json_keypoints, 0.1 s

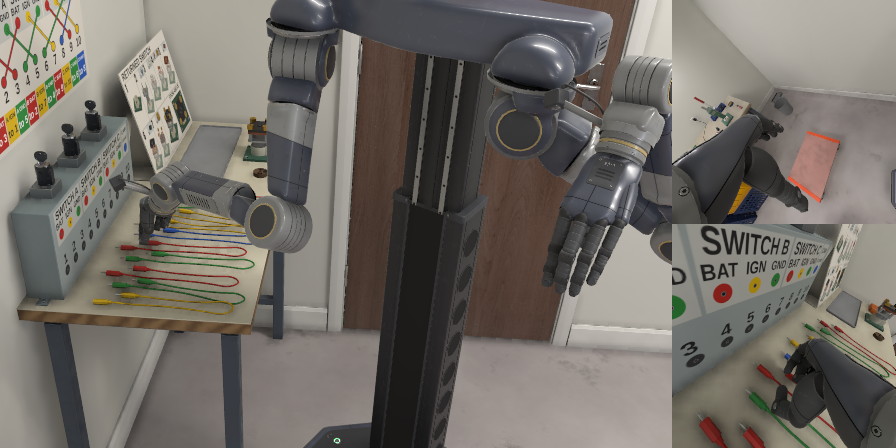R 190 -565 37, 22 -19 -96, -65 -76 1, 9, tips 17 30 106, 18 64 108, 6 44 74, -10 40 66, -21 39 60. L 265 367 406, 0 0 -100, -100 0 0, 96, tips 15 12 123, 21 -106 124, 4 -106 125, -13 -107 122, -28 -104 102. Base. Camera 1074 550 885, -72 -48 -50, -58 81 5
{"right": {"points": [163.4, -541.7, 151.8, 199.2, -553.8, 36.9, 180.2, -576.1, 37.1], "thumb": [17.3, 29.7, 106.1], "index": [17.6, 64.3, 107.6], "middle": [6.1, 43.6, 74.3], "ring": [-9.6, 40.5, 65.9], "little": [-21.3, 39.2, 59.9]}, "left": {"points": [265.7, 367.3, 525.6, 207.4, 367.1, 405.7, 323.4, 367.1, 405.5], "thumb": [15.0, 12.0, 123.1], "index": [21.1, -105.7, 124.2], "middle": [4.0, -106.2, 125.3], "ring": [-12.6, -106.9, 121.5], "little": [-28.2, -104.4, 102.2]}, "base": [0.0, 0.0, 0.000]}

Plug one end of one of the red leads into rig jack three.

{"right": {"points": [163.3, -545.1, 146.8, 198.6, -557.7, 32.0, 180.4, -579.0, 32.1], "thumb": [17.3, 30.7, 106.1], "index": [17.6, 62.3, 107.6], "middle": [6.1, 43.9, 74.6], "ring": [-9.6, 40.6, 65.8], "little": [-21.0, 39.2, 60.1]}, "left": {"points": [265.6, 367.2, 525.6, 207.5, 367.1, 405.7, 323.5, 367.0, 405.5]}, "base": [0.0, 0.1, 0.000]}
